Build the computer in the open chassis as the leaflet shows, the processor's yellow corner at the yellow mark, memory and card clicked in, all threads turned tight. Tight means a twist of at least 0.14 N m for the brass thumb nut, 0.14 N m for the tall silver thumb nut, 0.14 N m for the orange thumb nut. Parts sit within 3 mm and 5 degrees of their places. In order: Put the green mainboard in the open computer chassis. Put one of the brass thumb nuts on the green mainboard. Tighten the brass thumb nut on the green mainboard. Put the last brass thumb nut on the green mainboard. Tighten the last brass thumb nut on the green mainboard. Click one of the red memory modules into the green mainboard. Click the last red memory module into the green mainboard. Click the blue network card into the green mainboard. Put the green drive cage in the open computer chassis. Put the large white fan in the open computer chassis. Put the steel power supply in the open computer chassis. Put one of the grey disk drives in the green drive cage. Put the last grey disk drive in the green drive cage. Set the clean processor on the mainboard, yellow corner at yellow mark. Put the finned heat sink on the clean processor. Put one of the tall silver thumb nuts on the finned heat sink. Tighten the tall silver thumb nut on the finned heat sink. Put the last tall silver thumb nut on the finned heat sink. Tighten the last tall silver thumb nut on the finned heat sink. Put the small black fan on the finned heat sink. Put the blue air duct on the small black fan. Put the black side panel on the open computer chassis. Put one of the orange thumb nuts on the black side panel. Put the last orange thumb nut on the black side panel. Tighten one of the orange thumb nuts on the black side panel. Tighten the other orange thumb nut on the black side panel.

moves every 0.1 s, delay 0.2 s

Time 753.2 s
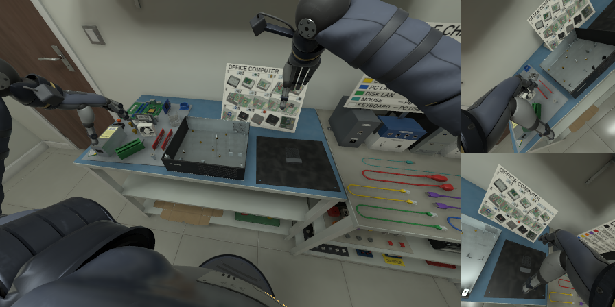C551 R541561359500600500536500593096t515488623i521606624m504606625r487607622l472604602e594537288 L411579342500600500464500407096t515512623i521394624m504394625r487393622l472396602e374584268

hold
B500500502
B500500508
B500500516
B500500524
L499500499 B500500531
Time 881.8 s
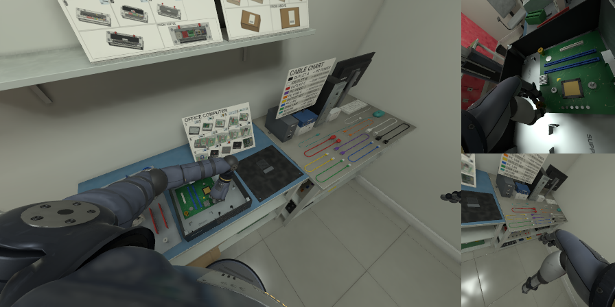C551 R629591279500600500536500593096t515488623i521606624m504606625r487607622l472604602e627552176 L485689339507599510557488581011t515466624i524442624m506439624r490457556l478458551e437613315

Lt499483494i498507498m500508497
Lt500494498i500502499m500503499
L502500499500496499500t500501500i500499500m500499500
L503500498500475499500t500502500i500498500m500498500
L503500498500453500500t499503500i500497500m500497500
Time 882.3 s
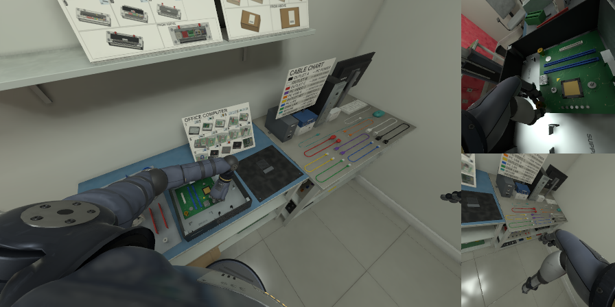C551 R629591279500600500536500593096t515488623i521606624m504606625r487607622l472604602e627552176 L485689339507599510557488581012t515467624i524442624m506439625r490457556l478458551e436613315

L502500499500442500500t499503500i500497500m500497500
L501500500500440500500t500503500m500498500
L500500501500440500500t500501500
L500500501501441500500t500501500r500500501l500500501
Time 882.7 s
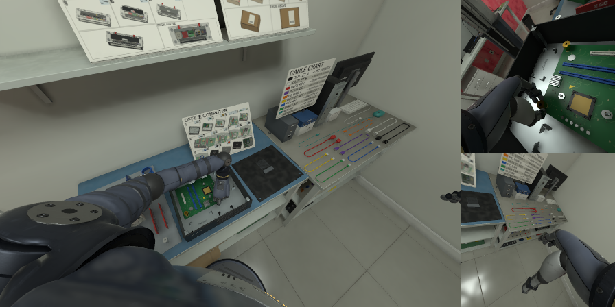C551 R629591279500600500536500593096t515488623i521606624m504606625r487607622l472604602e627552177 L486689338499599512492488599019t515470624i524438625m506435625r490457556l478458551e430617308

L500500501501441500500t500501500i500498500r500502504l501502503
L500500501501440499500m500499500r500501504l501503504e474512462
L500500501501440499500i500498500r500502506l500501503
L499500501501441500500r500501505l500501502
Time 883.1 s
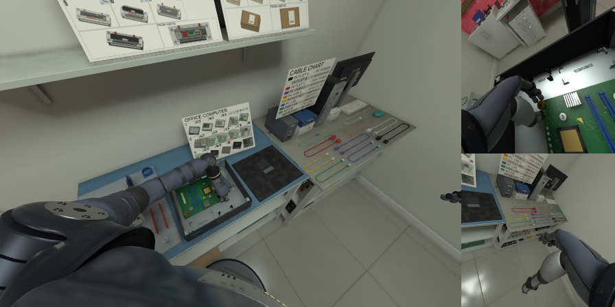C551 R629591279500600500536500593096t515488623i521606624m504606625r487607622l472604602e627552177 L486689339489599506418487555021t515472624i524436625m506435625r490458558l478459553e419621295

L499500501501441500500i500499500r500500504l500500502e493515454
L500500501501440500500r500500502
L500500500501440500500i500499501m500500501r500500502l500500502e523523445
L500499501501445501500
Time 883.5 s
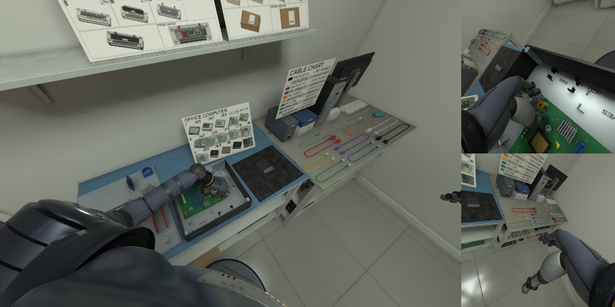C551 R629591279500600500536500593096t515488623i521606624m504606625r487607622l472604602e627552177 L486689339488599495405488470023t515472624i524435625m506434625r490459564l478461556e416628276

L499500500501465501500l500500502
L499500500501487501500r500500501
Ll501500502
hold
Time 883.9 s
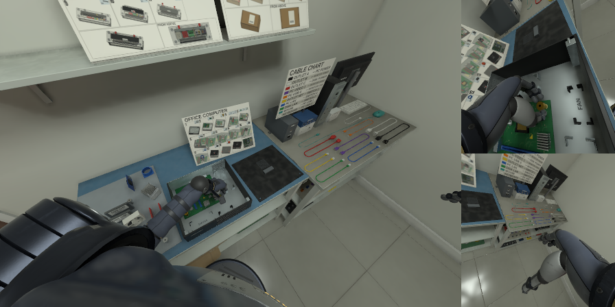C551 R629591279500600500536500593096t515488623i521606624m504606625r487607622l472604602e627552177 L485688339494599489443488419024t515472624i524434626m506434626r490460565l478461558e425634262

Lt500496501i500505500m500505500
Li500506500m500506500
Lt500495500i500506500m500506500
L501500500t501495498i499503499m500502499
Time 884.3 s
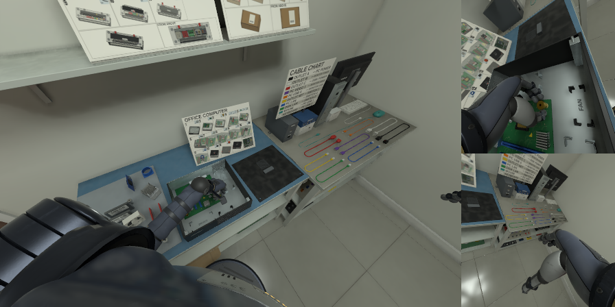C551 R629591279500600500536500593096t515488623i521606624m504606625r487607622l472604602e627552176 L486688339493599490443488419020t515471625i524436626m506436626r490460566l479461560e426634261

L501500500500504500500t502488496i499504498m500504497r500500497l500500498
L502500500500525500500t502487496i499504498m500504497
L502500500500548500500t502482494i499507498m500507497l501500497e466481545
L501500500500558500500t503472489i498510496m499511495r500500497
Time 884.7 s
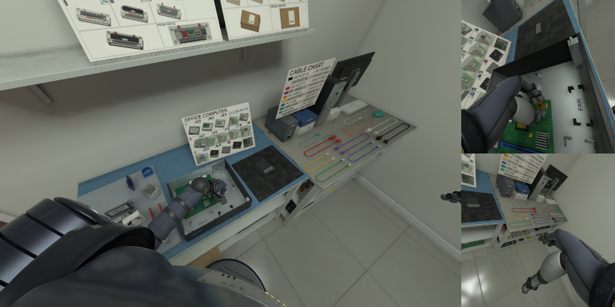C551 R629591279500600500536500593096t515488623i521606624m504606625r487607622l472604602e627552177 L486689339492599490437487423013t515468624i523441625m506440625r490460565l479461559e422632266

L501499500500560499500t503468486i498512495m499513494l501500498e484477553
L500499500499560499500i498513495m499513494r499500497l500500498
L501499500499560499500t501470487r499500497l500500498
L501499501500561499500t500472488i498512496m500511495l500500498
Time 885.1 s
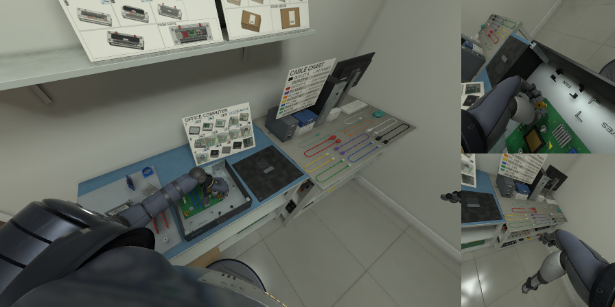C551 R629591279500600500536500593096t515488623i521606624m504606625r487607622l472604602e627552177 L486689338487599500401487496010t517467624i523442624m505441624r491460562l480461556e415623288

L501499501500561499500t498475490i498509497m501509496r500499497l500499498
L501499501499560500500t497478492i498508497m501508497l500499498
L501499500499560500500t496482493i498507497m501507497r500499498l500499498
L501499500500561500500t495485495i499506498m500506498r500499498
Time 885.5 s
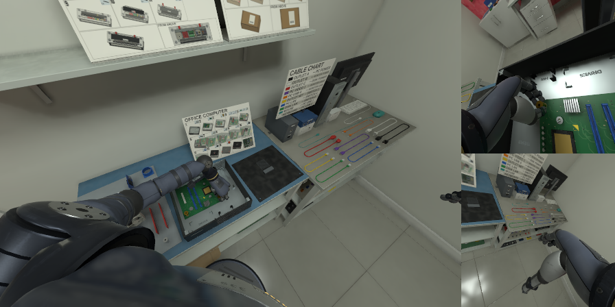C551 R629591279500600500536500593096t515488623i521606624m504606625r487607622l472604602e627552177 L486689338492599510435487575010t518466624i524442625m505441624r490460558l479460553e424618304

L501500500500561500500t495487495i499505498m500505498l500499499
L501500500500561500500t496488496r500499499l500499499
L501500500500556501500i498505499r500498499
L501500500499535501500t497486495i498506498m500507497
